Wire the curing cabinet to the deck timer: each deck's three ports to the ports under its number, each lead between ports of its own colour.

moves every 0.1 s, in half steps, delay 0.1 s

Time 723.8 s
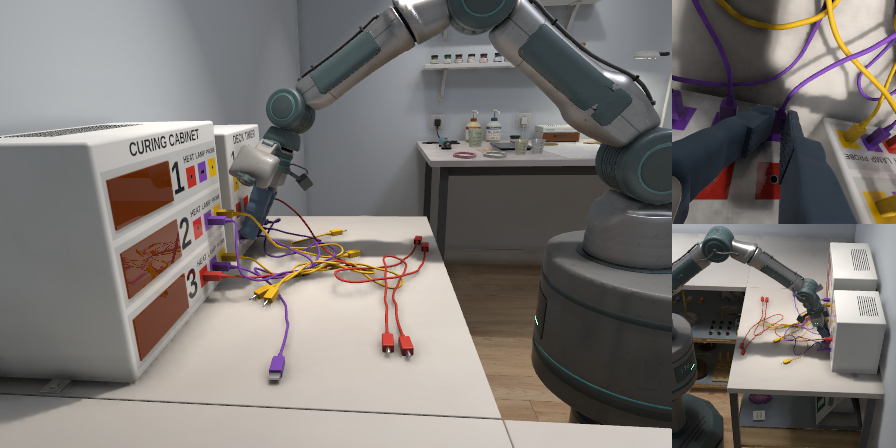C518 R454569450462591486495482402012e561465446

R500496502501500504510
R500496500499500504509
hold
R502494500
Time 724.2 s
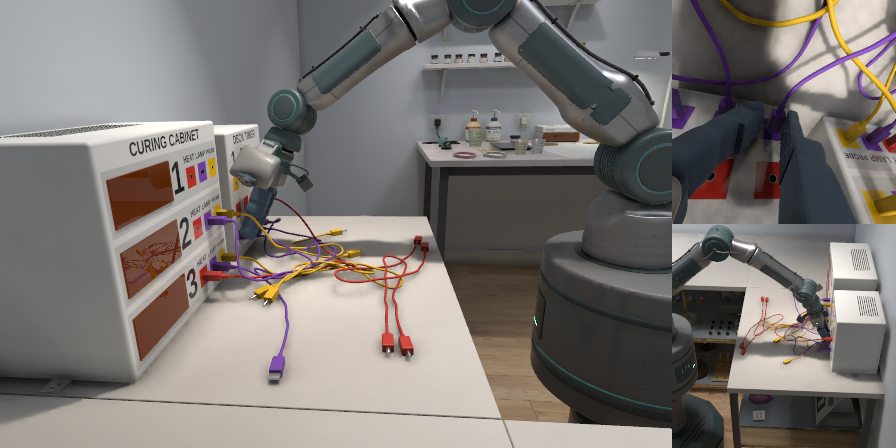C518 R453569449461591485496482402021e562464446

R504490501
R510482502
R514474503
R520464500500496498500
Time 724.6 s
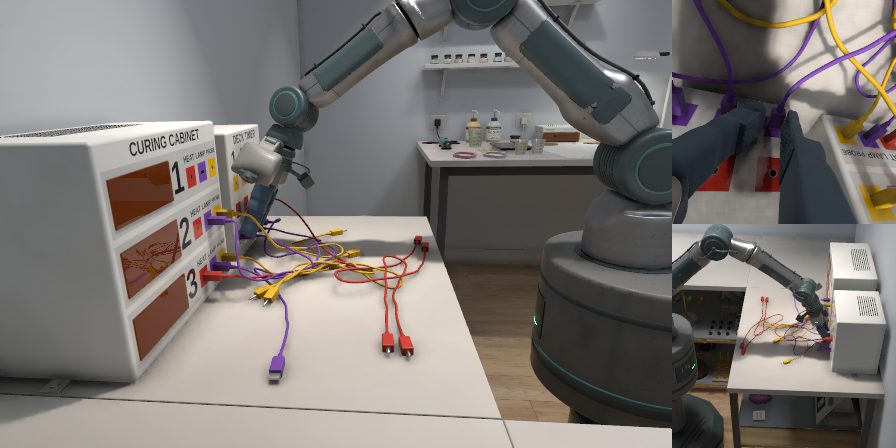C518 R455566450460591485496482402021e564462446

R527460495501490496500
R541458479502478490500
R550460463503466484500
R557464448506456479500
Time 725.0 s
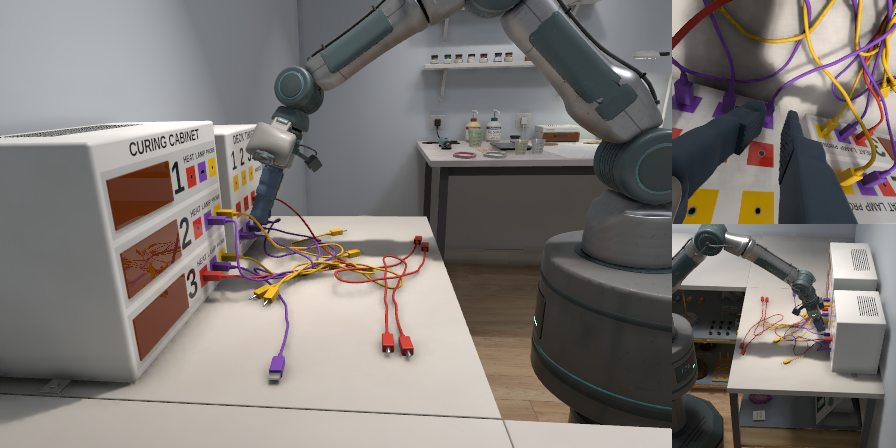C518 R462558445469593481510484402021e568458445

R560468442507448475500
R559474438509446475500
R557478438510446478500
R553484435514446478500
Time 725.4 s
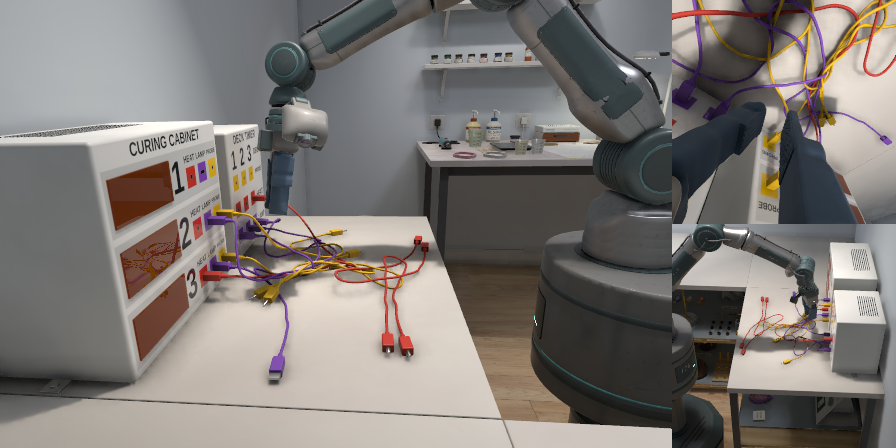C518 R474553433492598481543486411021e569457439

R547490434516446479500
R539498434516448479500
R531504435518448481505
R520510439519446485500
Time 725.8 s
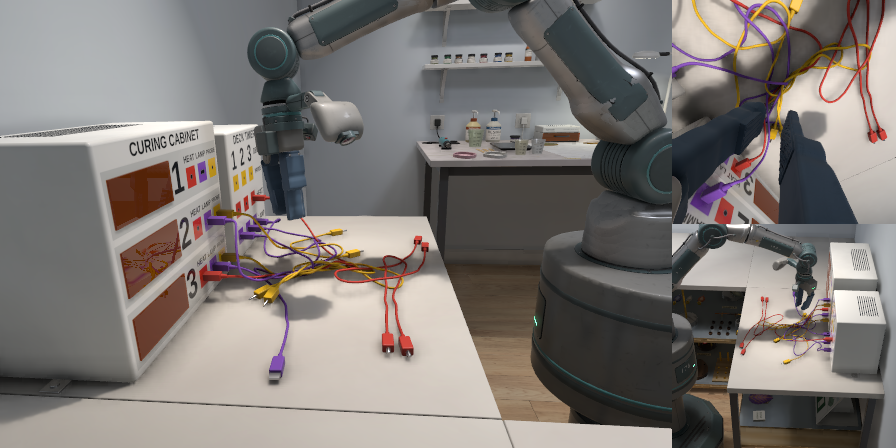C518 R482552419512599494573488432021e566460429

R511518441521446486500
R500528445521448488500
R489536451522448490500
R480542457522450494500
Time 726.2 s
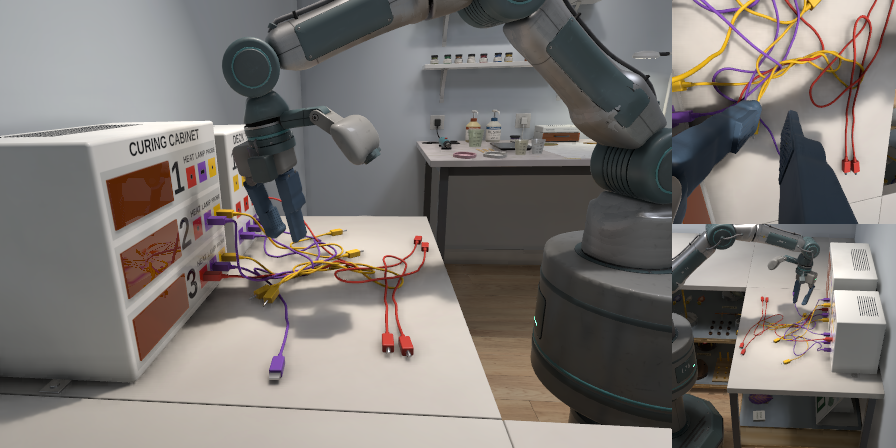C518 R482558407519597516592488464026e559469417

R475546463521452496500
R476548475519460497500
R478546488515468499500
R486536499508480502500
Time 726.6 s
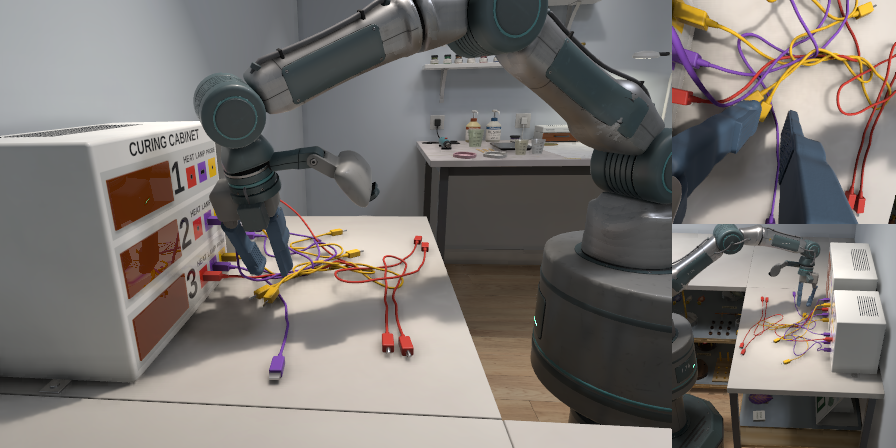C518 R476569401513593535599489492026e554479407

R495526505504492503500
R501512506502498502500
hold
hold
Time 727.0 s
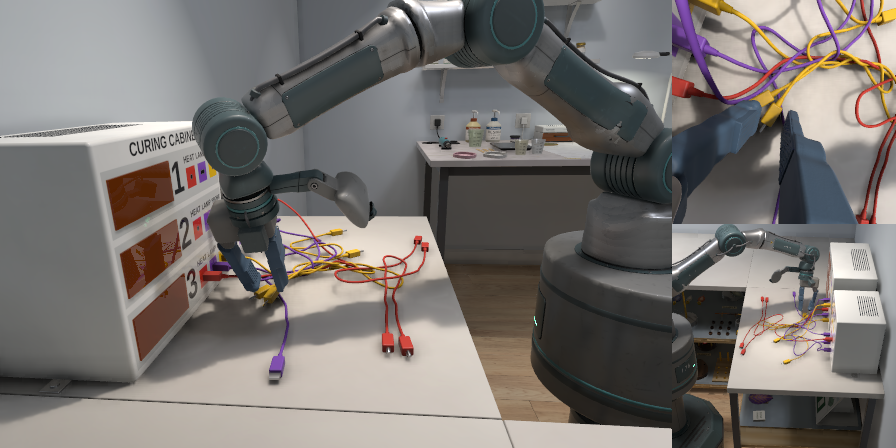C518 R475573402511592537599490496026e553481406

hold
R501498496500516500493
R499500494500534500500
R497502493500540500500
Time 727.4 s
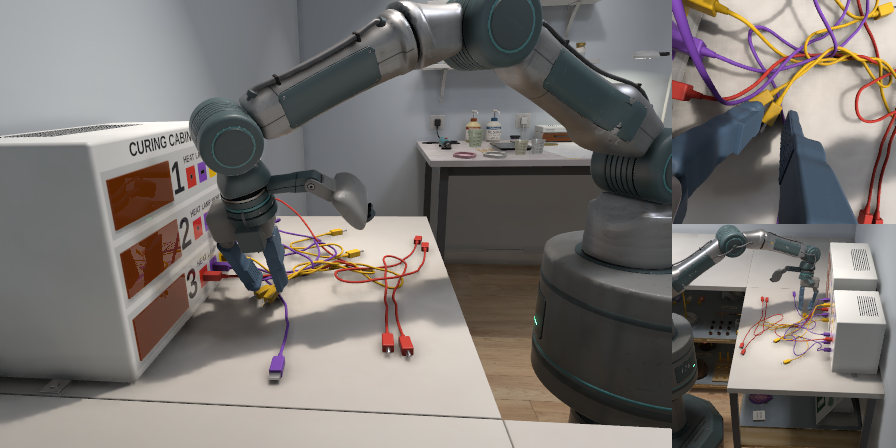C518 R475573401516592535598490484019e551484406

R497500493500536500500
R499498496500522500500
hold
hold
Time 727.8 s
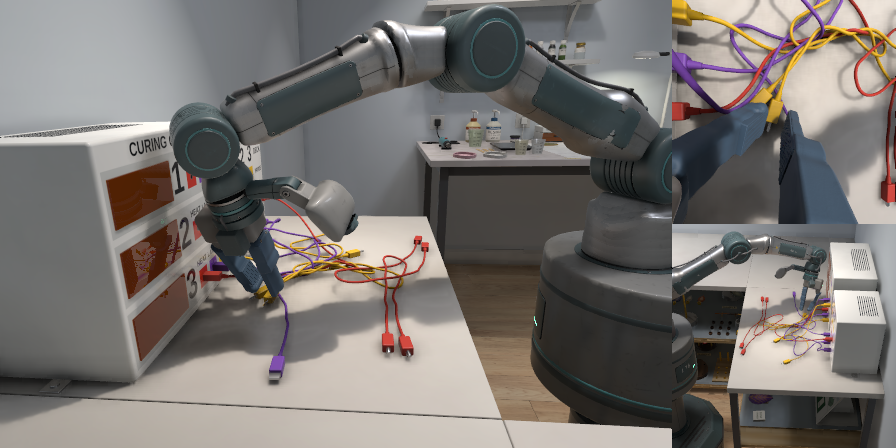C518 R474574400522592532594490467019e548489407

hold
hold
R504500503
R503506505500502500500
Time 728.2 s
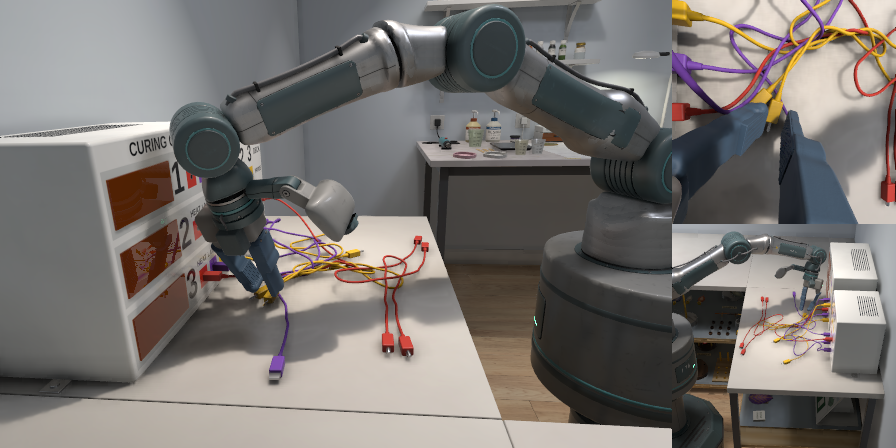C518 R474574400522592532594489467019e548489407

R503508507
R503508507
R505506507
R505506505
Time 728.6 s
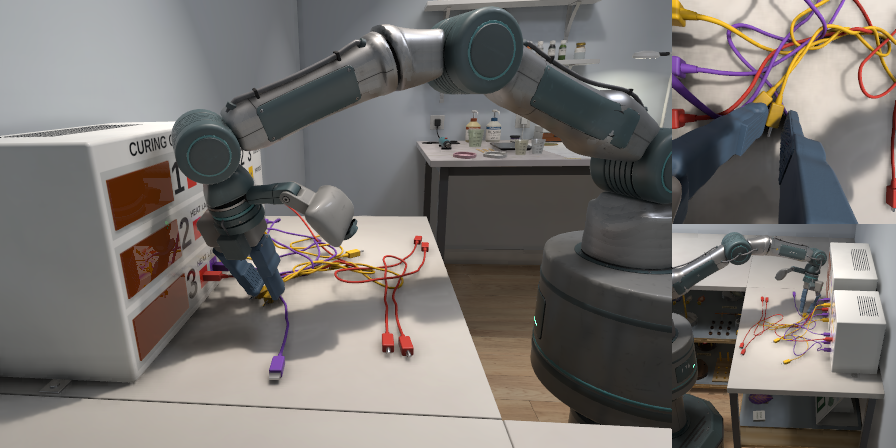C518 R474576401522592532594489466019e548490407

R505506505
R505506507
R504506509
R504504509
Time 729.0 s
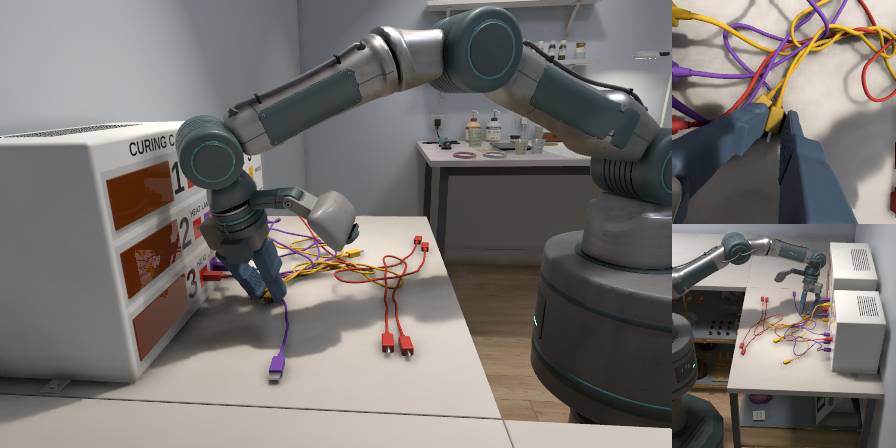C518 R475578402522592532594490466019e548489408

R504504509
hold
hold
R504504503
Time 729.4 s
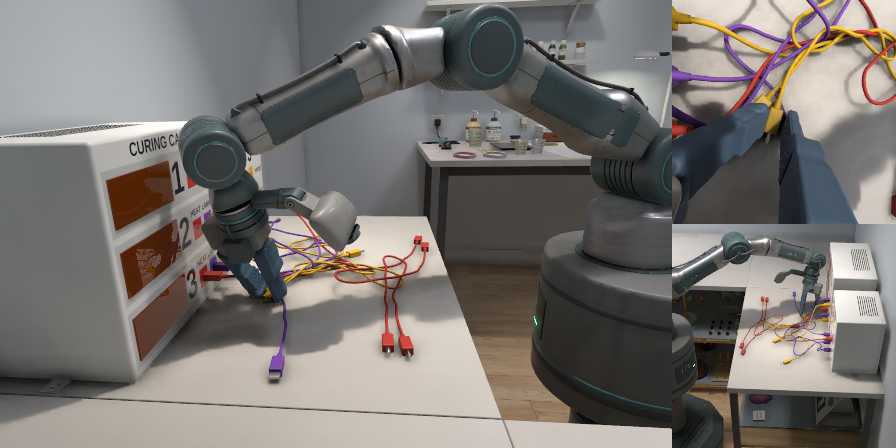C518 R475578403521592532594490467018e548489408

R504504503500500500482
hold
hold
hold
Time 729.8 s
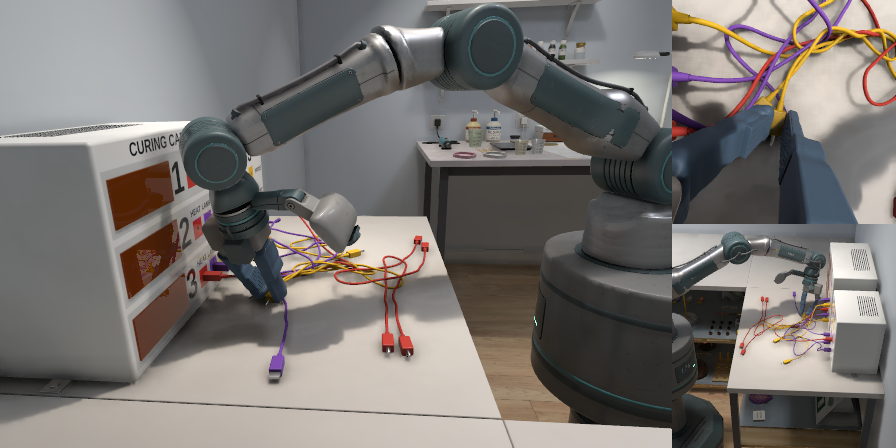C518 R475578403521592532594490467013e548489408

R504498501
R504492501
R504486501
R503478493
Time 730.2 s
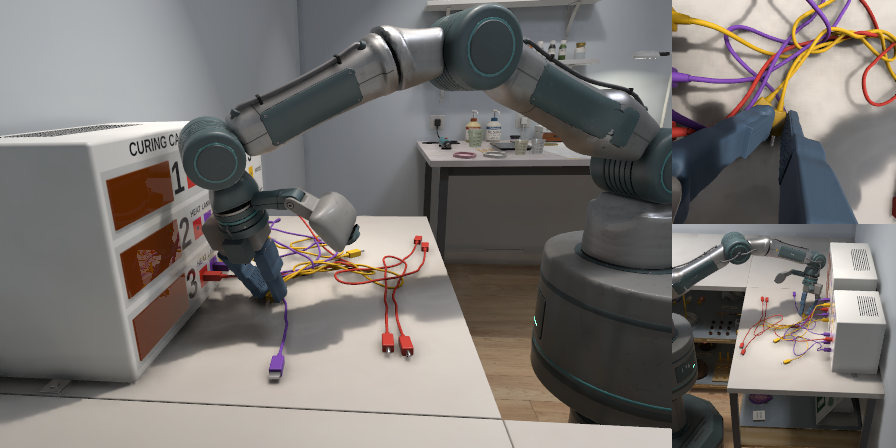C518 R475577403521592532594490467012e548488408

R501476486
hold
hold
R504496501
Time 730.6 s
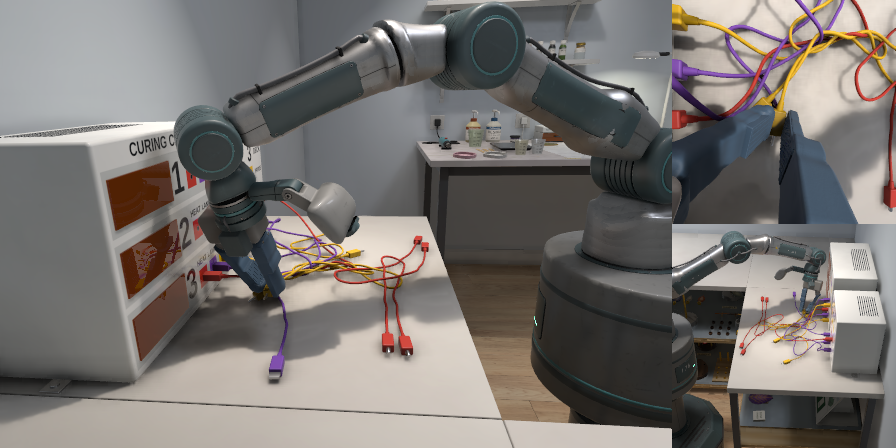C518 R474575401521592532594490467012e548489407

hold
hold
hold
hold
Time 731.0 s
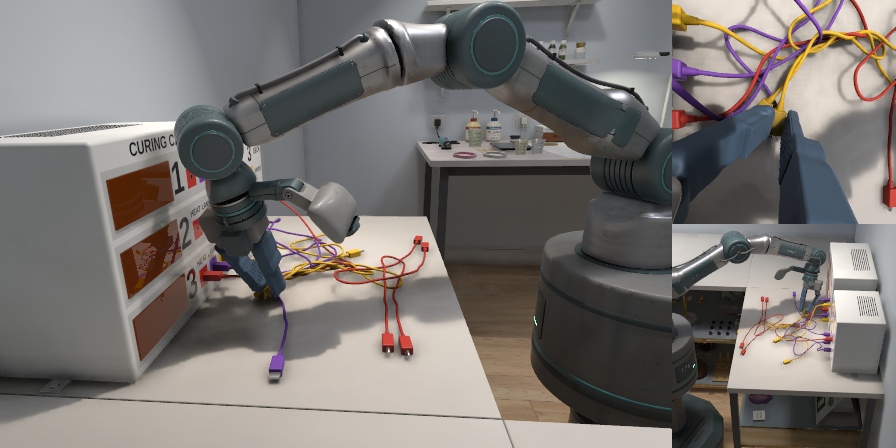C518 R475575401521592532594490467012e548488407

R510490500500492500500
R521482496500484500500
R536478491500472500500
R551484489500462500500
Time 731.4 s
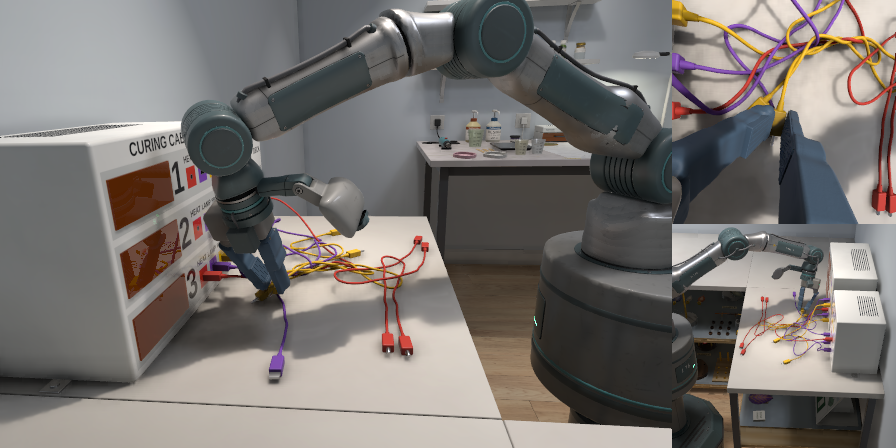C518 R478572400518592535597490478012e553481407

R562490485500454500500
R566494484500448500500
R567498482500446500500
R567502482498448498500
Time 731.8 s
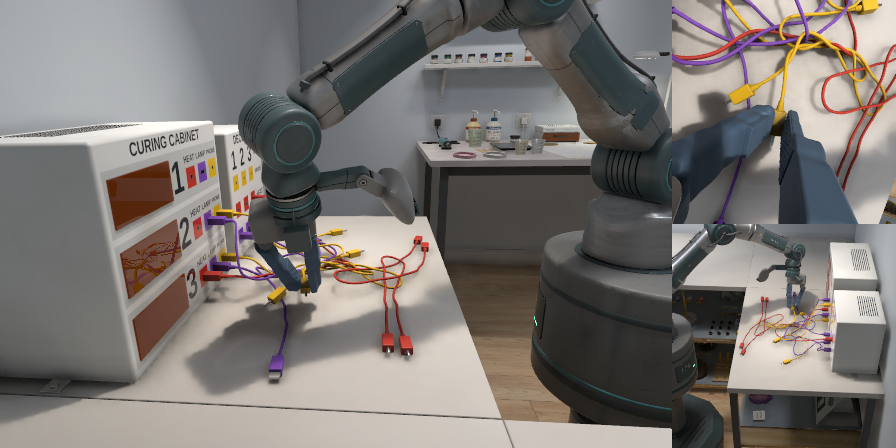C518 R491572397503592539598490515012e566466405

R560504483500454498500
R554508486500460500500
R543514490500468500500
R532518492500476498500
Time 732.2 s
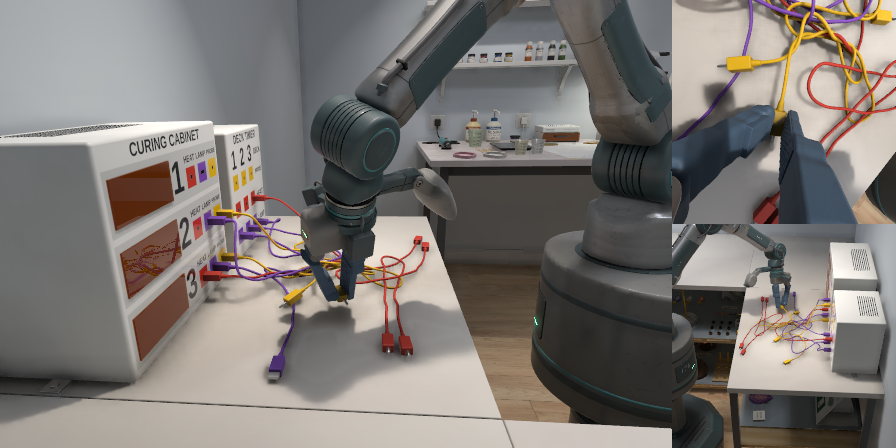C518 R502574394491592538589490545012e576457404

R517520495500486498500
R509518498498494500500
R504510499
hold
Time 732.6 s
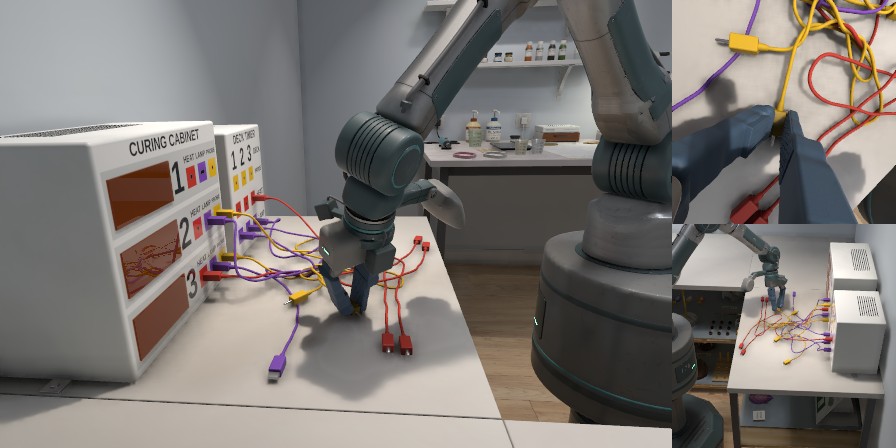C518 R504578393489592537586490551012e576457403

hold
hold
R504496501500500500512
hold
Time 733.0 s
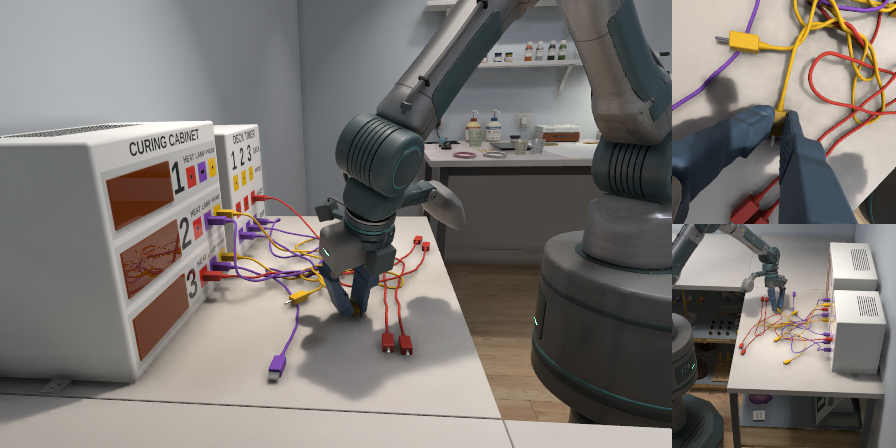C518 R505578393490592537586490551012e576457403

hold
hold
R502494502
R504486503
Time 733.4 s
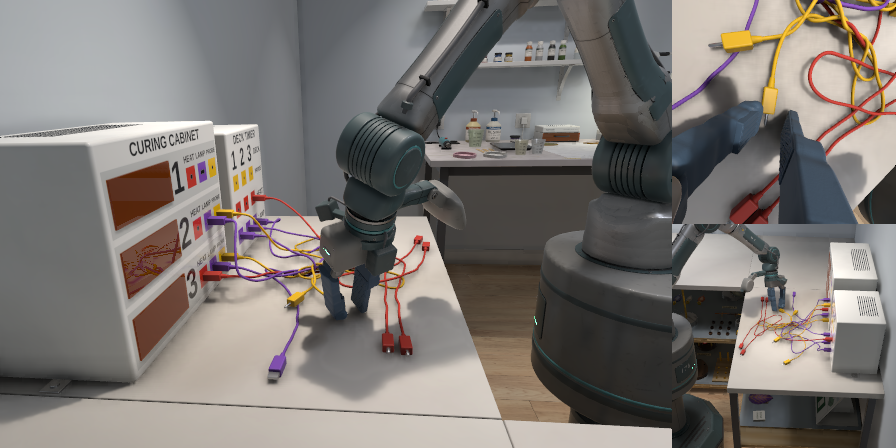C518 R505578393490592537586489551024e576457403

R506476501500504500497
R511470498500510500500
R512468500496520499500
R517472507494532499500
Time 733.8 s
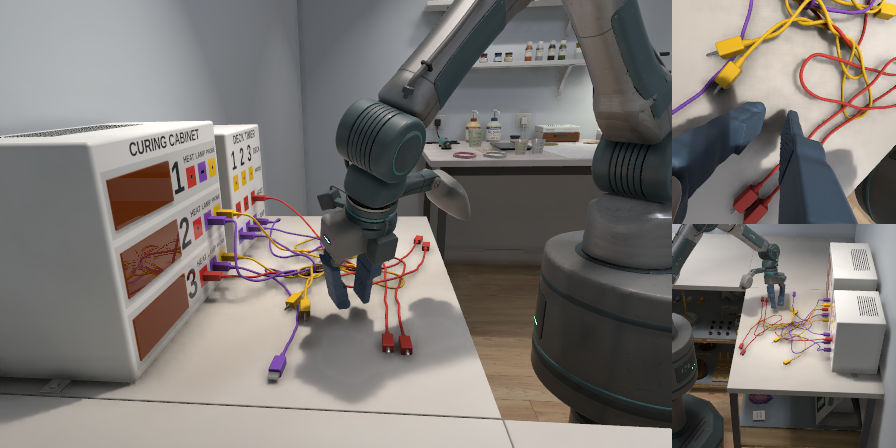C518 R506573392493593537589490544021e578455404

R521478518493544497500
R522486523491552496500
R521490526488558498500
R521490526488558500500
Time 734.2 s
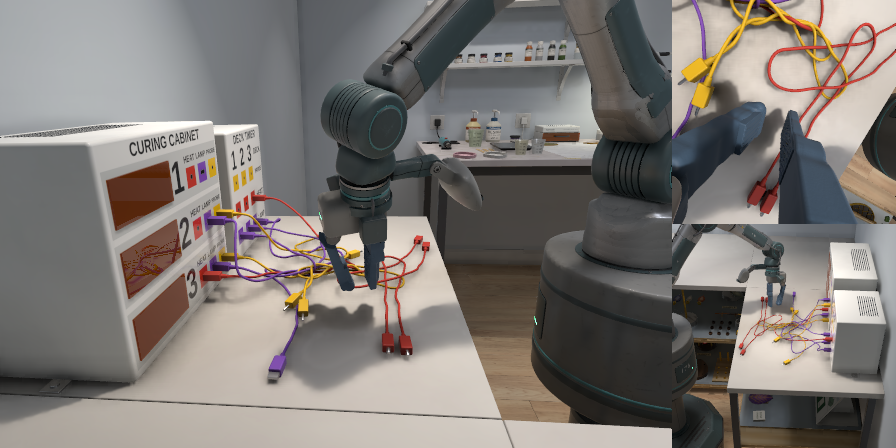C518 R510570397507595530599490509021e578454409

R523490527490558500500
R523492527490558500500
R521494526489556502500
R519494526489556504500
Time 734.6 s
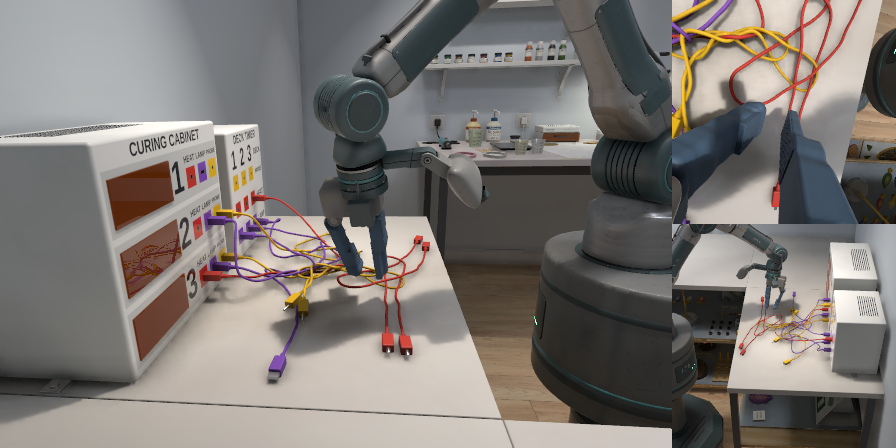C518 R515569403517597517594490467021e579452416

R519492526489558504500
R519494526491558504500
R517494526491556506500
R517494528492556509500
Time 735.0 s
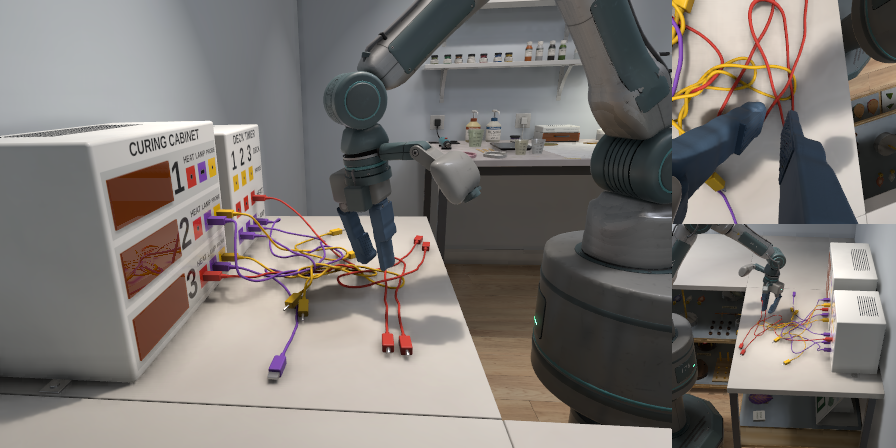C518 R518568408517598503572489432021e582448423

R517494530494558509500
R517496528494558509500
R517496528494556511500
R517494530496556511500
